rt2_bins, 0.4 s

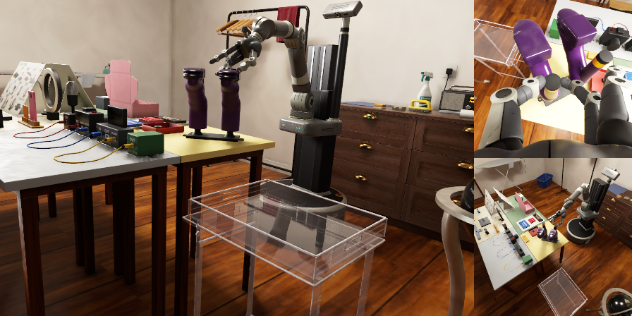R 783 289 1017, 71 24 -67, 34 -94 2, 26, tips 0 -26 174, 30 106 172, 0 23 177, -30 94 176. Base. Camera 1717 1570 1017, -59 -77 -23, -80 59 6

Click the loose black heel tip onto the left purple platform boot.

0 129 128 121 128 128 128 236 128 128 128 128 128 128 128 128 128 128 128 128 128 128 128
